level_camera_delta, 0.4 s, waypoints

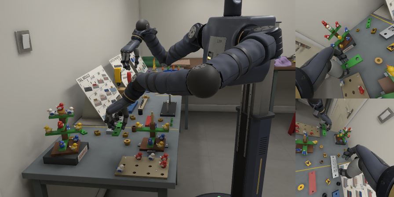R -90 242 1280, 0 100 0, -70 0 -71, 38, tips 15 20 124, 24 73 125, 6 73 126, -10 41 66, -21 39 60. L -138 428 952, -1 100 0, 99 1 -11, 21, tips 15 -27 124, 24 -63 125, 7 -63 125, -10 -42 56, -22 -42 51. Base. Camera 1374, -1 31 95, 100 3 0

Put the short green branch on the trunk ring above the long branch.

R500500500500500500501t500499500i500501500m500500500r500500500l500500500 L625446584500504499485t502485496i499508498m499508497r500500500l500500500 B500500500
